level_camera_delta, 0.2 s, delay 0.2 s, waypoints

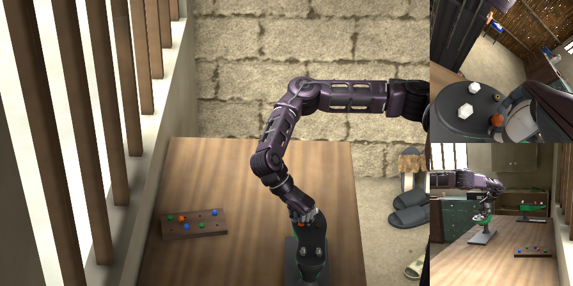R 196 1283 1404, 1 100 0, 92 -1 -40, 12, tips 13 22 104, 13 57 105, 5 36 62, -8 34 55, -18 32 50. Base. Camera 1451, -1 59 81, 100 3 0

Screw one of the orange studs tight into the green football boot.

R500500499501487501498t500503500i500498500m500500500r500500500l500500499 B500500500
